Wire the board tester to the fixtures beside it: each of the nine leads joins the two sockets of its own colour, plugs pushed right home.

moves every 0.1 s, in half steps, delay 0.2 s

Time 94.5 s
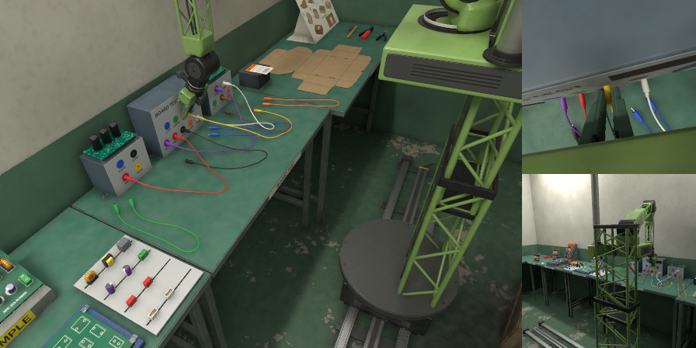C540 R419671539457587523548500588012e457501522

hold
hold
R502498499
R508488498
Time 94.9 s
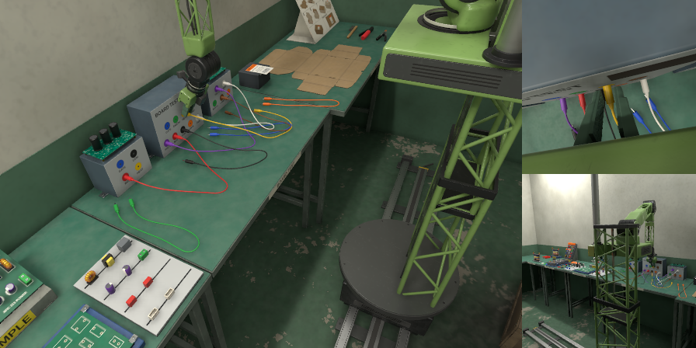C540 R419671539456587523548500588019e457501522

R517480498501502502500
R537480509501506502500
R558488523500510500500
R574500540500514500500
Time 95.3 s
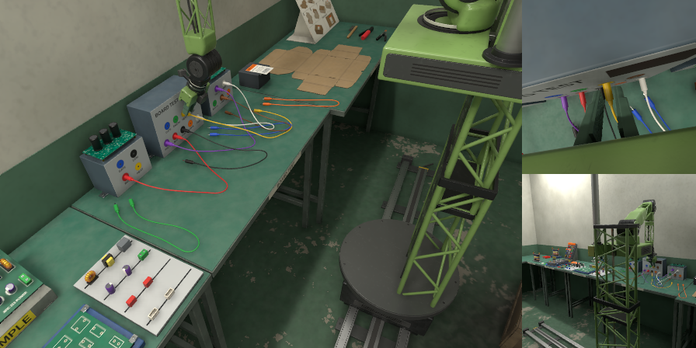C540 R423668540456586525549500587019e458498522

R584512550500516500503
R590520556499518498500
R590520556501518497500
R588520557502520499500
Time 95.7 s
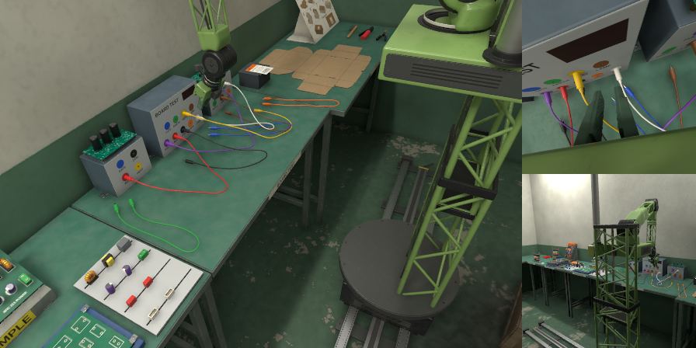C540 R438669548459586528558501582021e461499533

R588520557500520500500
R588520557500518500500
R590520556500518500500
R590520556500518500500
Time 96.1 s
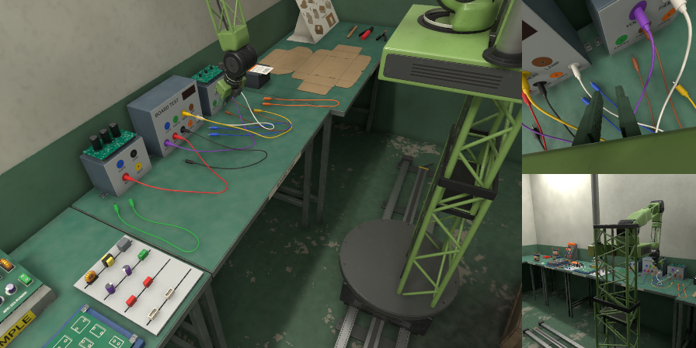C540 R460673562464587535570500572022e465505548

R588522557500518500500
R584526559502518499500
R577532558502518499500
R559536550500514500500
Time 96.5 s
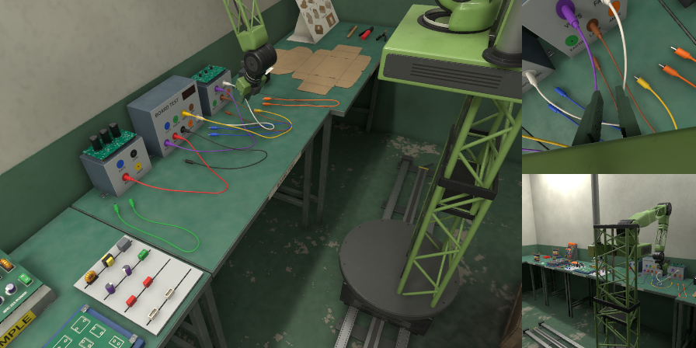C540 R479678575469587539579500561022e471512565

R538534541500510500500
R521524525
R508512511
R502504504500502500500
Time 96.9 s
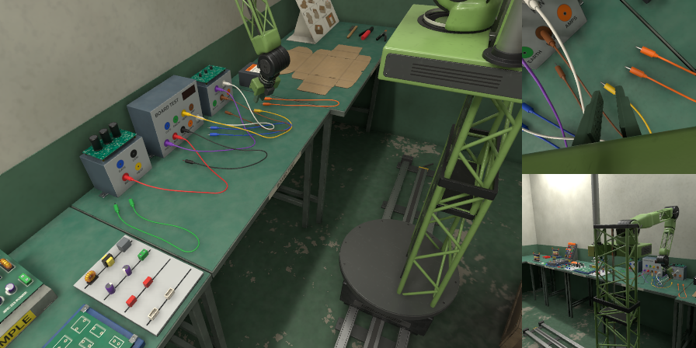C540 R488685583472587542583500555022e476521576

hold
hold
hold
R498502501500488500500
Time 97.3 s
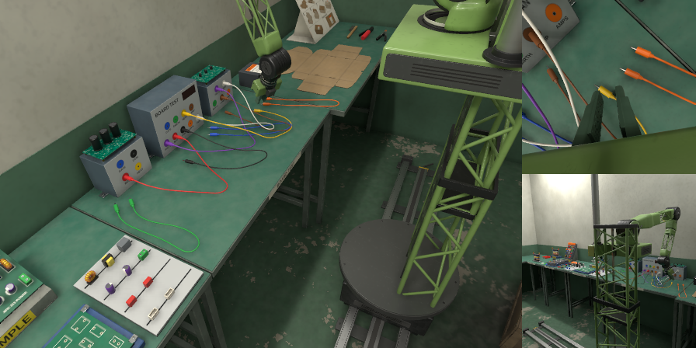C540 R488686584472587542584500555022e476521577

R497504499500474500500
R496506497500468500500
R495506496500466500500
R495506496500464500500
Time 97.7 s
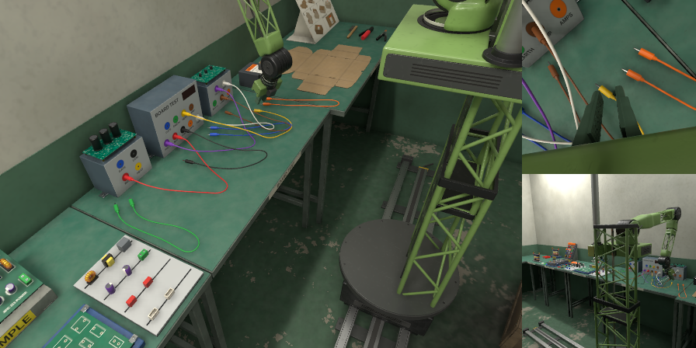C540 R488686584468587538577500564022e479522581

R496506497500464500500
R496506497500464500500
R495506496500466500500
R495506496498466501500
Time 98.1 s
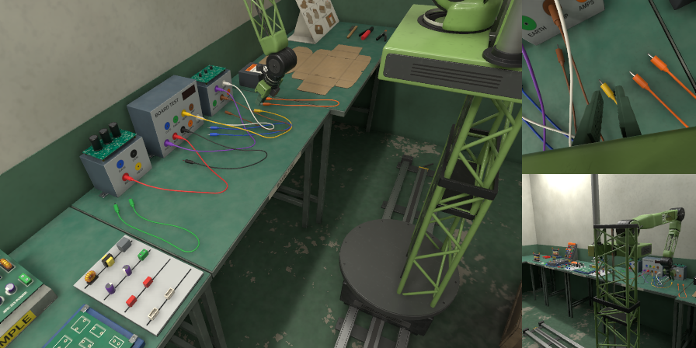C540 R487688583459587529557499582022e484524588

R498506496498466501500
R498508496500468500500
R496514497500476500500
R491530500500486500500
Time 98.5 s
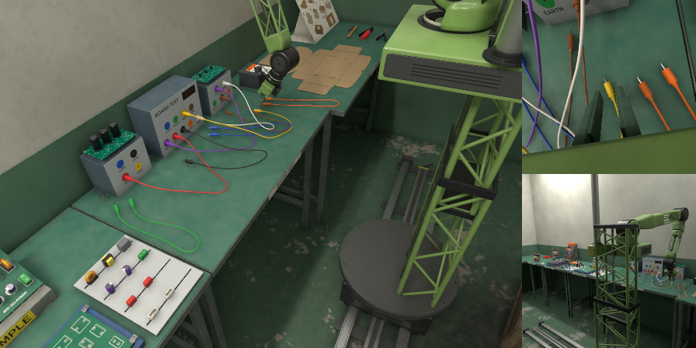C540 R486689582453587517534500594022e489525595

R489540504500494500495
R490534503
R496520500
R498508501
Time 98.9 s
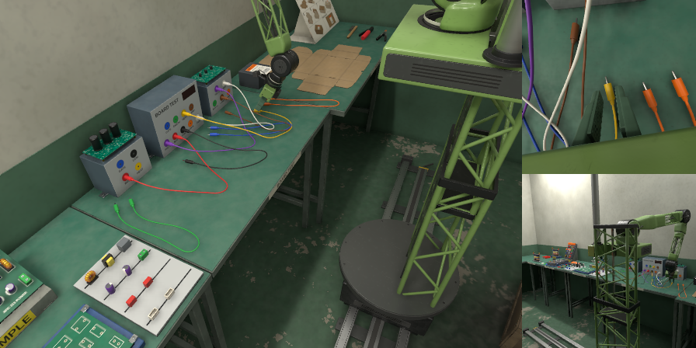C540 R484696582452587513525500597017e489531596

hold
hold
R500500500500500500483
hold
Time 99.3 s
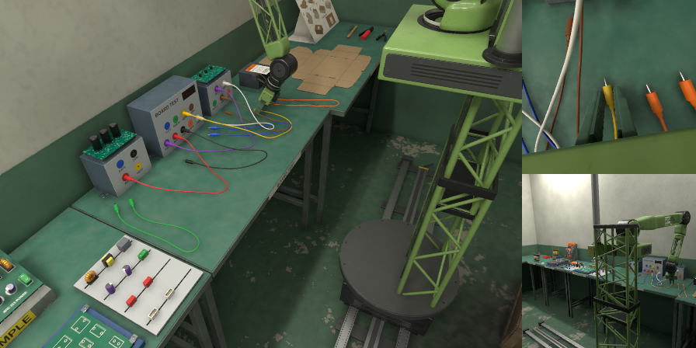C540 R484697583452587513526500597017e489532596

hold
hold
hold
hold
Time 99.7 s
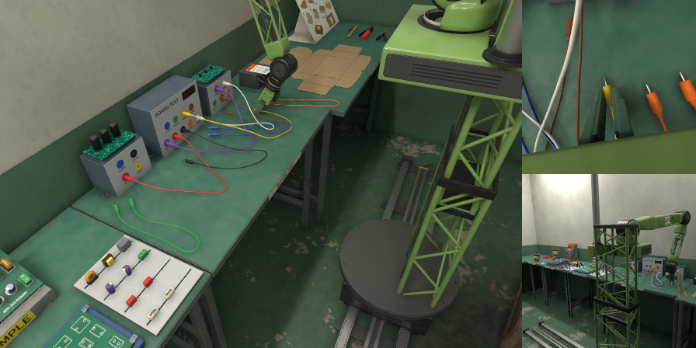C540 R484697583452587513525500597012e489532596

R505492497
R511480496
R522460495
R530442493
R535436490
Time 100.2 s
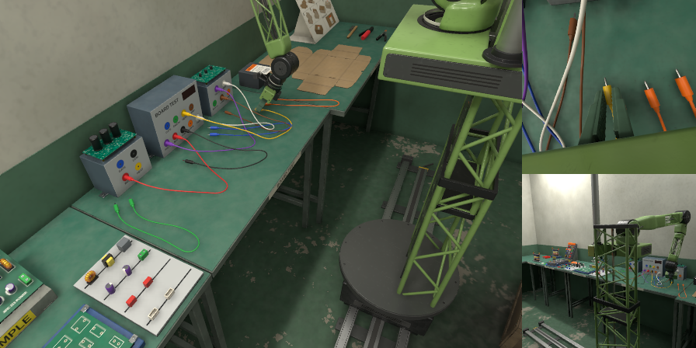C540 R486693582452587513526499597012e490528597

R534440491
R524454494
R516472496
R508488498
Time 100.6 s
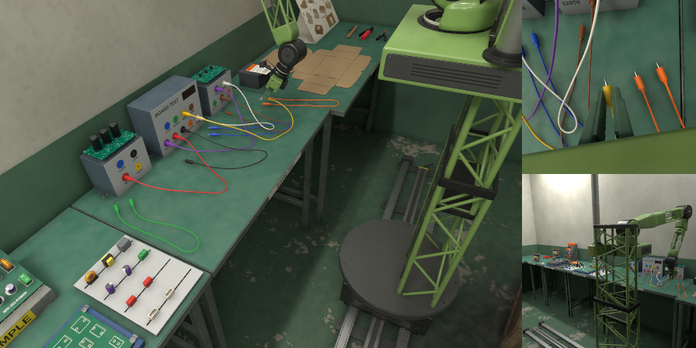C540 R493680580452587513526499597012e495517599

R502498499
hold
hold
B500501500
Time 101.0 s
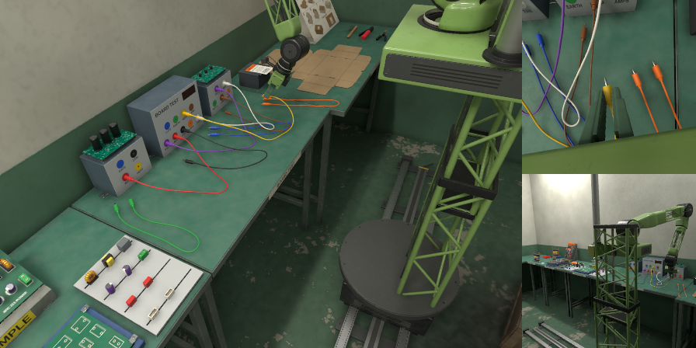C540 R494679580452587513526499597012e495516599

B500505500
B500513500
B501522500
B501531500
B499539500
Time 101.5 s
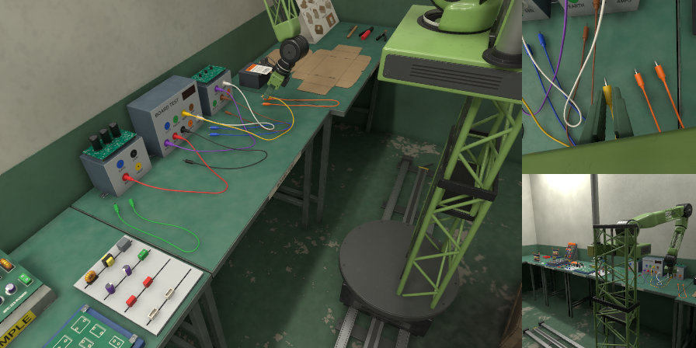C540 R492679577452587513525500597012e493516595

B499547499
B501553499
B501558500
B500561500
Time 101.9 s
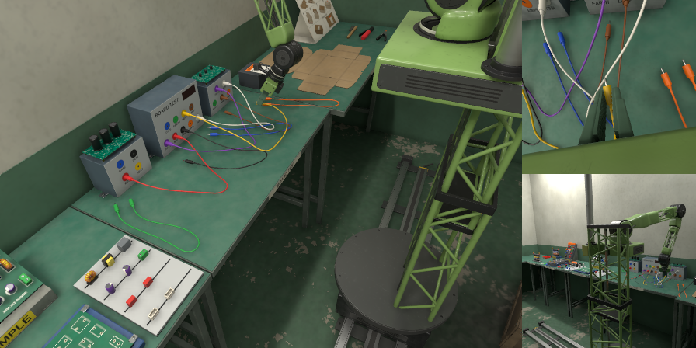C540 R484679561452587513526500597012e484516578

B500564500
B500565500
B500565500
B500564499
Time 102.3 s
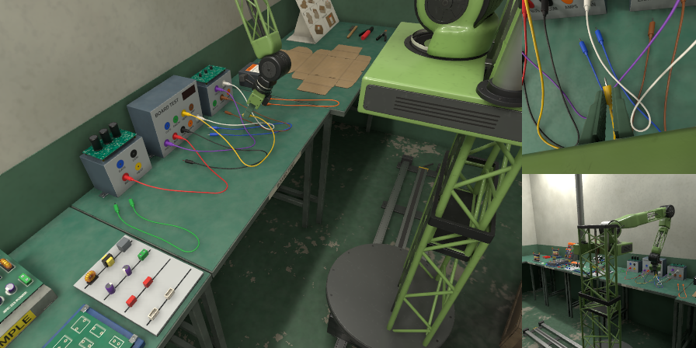C540 R471679537452587513526500597012e470516554

B500561499
B500557500
B500551500
B500545500
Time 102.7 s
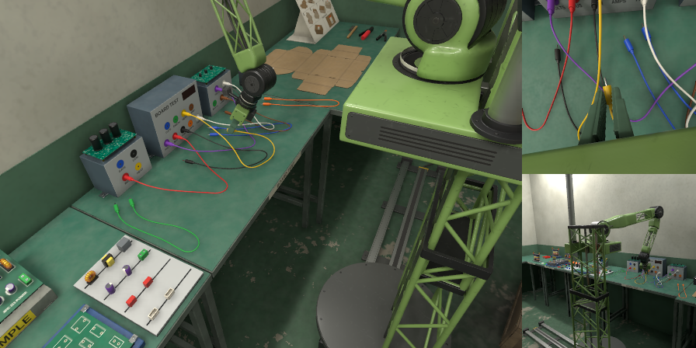C540 R458679513452587513526499597012e458516530

B500538500
B500530500
B500521500
B500512500
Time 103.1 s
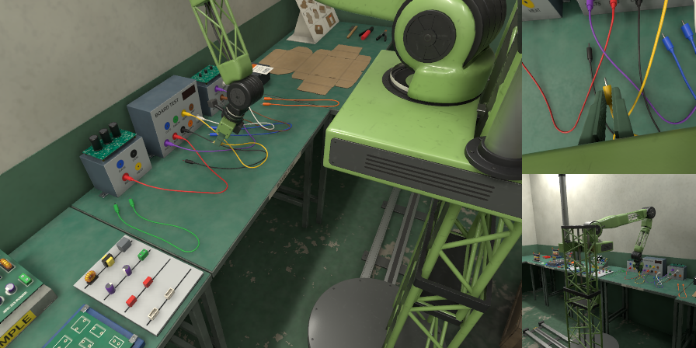C540 R449679497452587513526499597012e450516515

hold
hold
hold
hold
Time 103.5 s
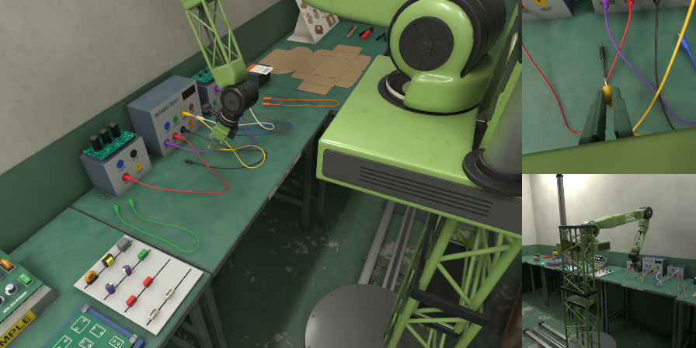C540 R447679493452587513526499597012e448516513

hold
R486502496500502500500
R468504492500504500500
R440508483500506500500
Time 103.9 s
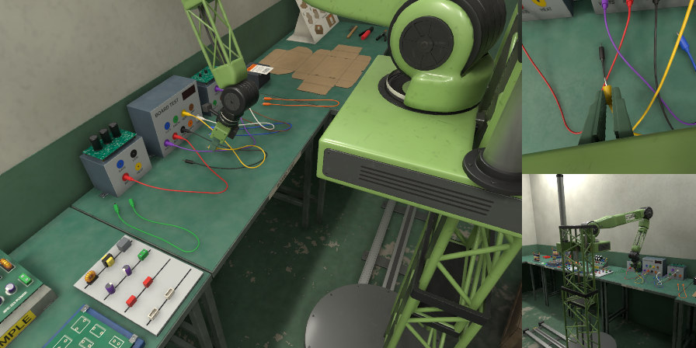C540 R446679493452587513526500596012e447516512

R419510476500510500500
R404512470500512500500
R398514472502512499500
R398514472502512499500
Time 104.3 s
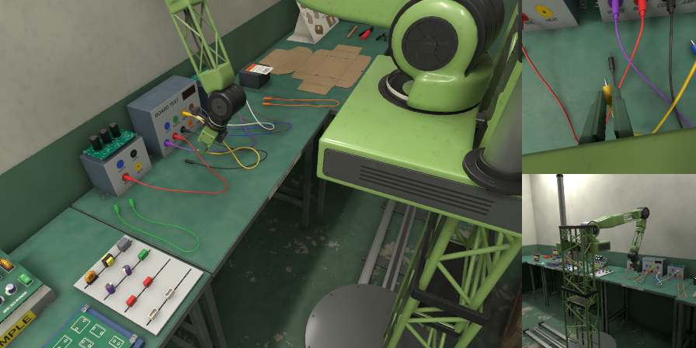C540 R430681488453587516533500595012e435515496

R397514470500514500500
R397512470501514502500
R400512471501512502500
R413512475500510500500
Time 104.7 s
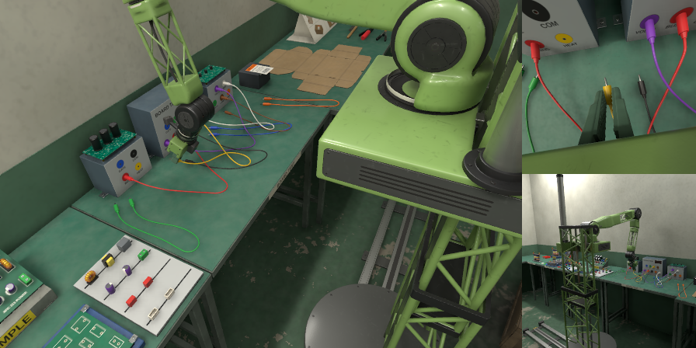C540 R410684483455587520541500591012e422515476

R432508480500508500500
R458504489
R479502495500502500500
R495502498
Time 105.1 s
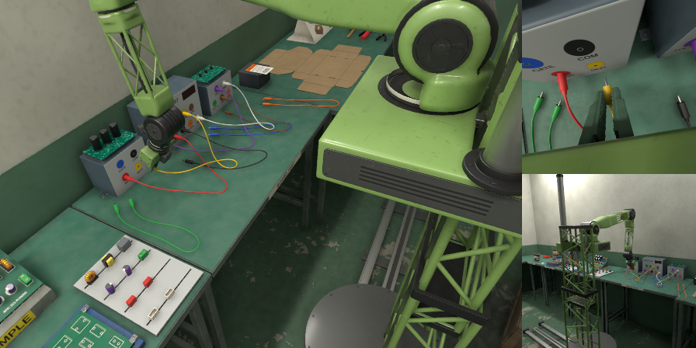C540 R393686478456587524547499588012e416516464

hold
hold
hold
hold
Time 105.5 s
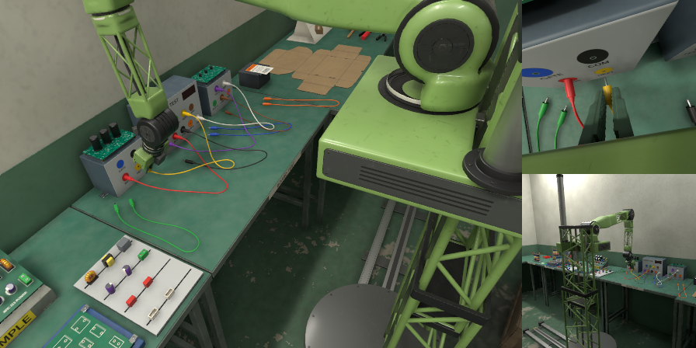C540 R391687477456587524547499588012e415516464

hold
hold
R501500502
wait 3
R494500501
R489500504
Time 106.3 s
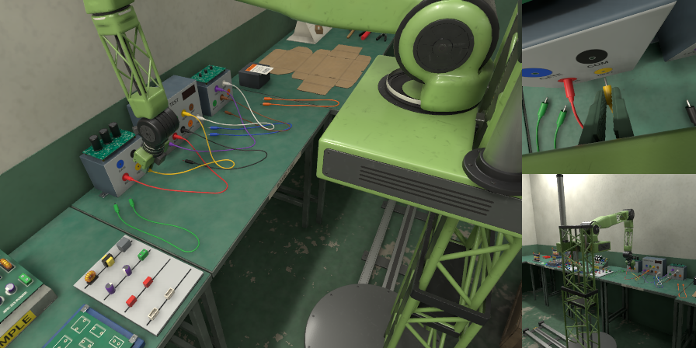C540 R391687478456587524547499588012e416516464

R485498506500502500500
R484498509
R484500509
R482500510
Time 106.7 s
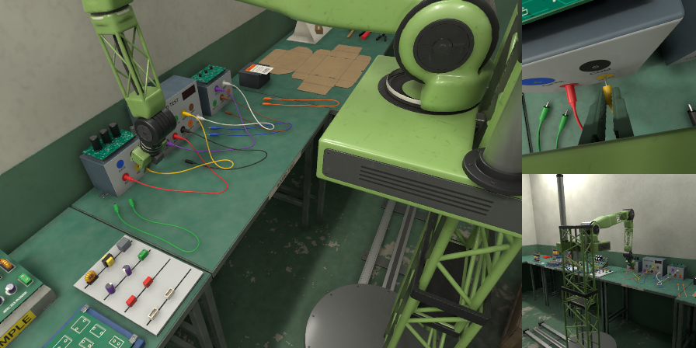C540 R389686479457587524548499588012e416516464

R481500511
R481500511
R481500511
hold
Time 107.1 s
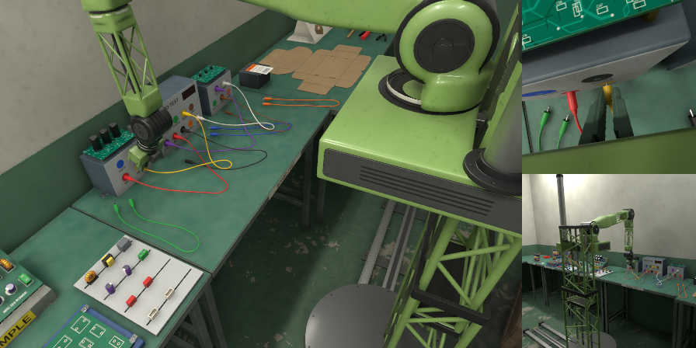C540 R386687480458587524548499588012e416516464

hold
hold
R495500503
R498500501502500504510
R500500500502500504507
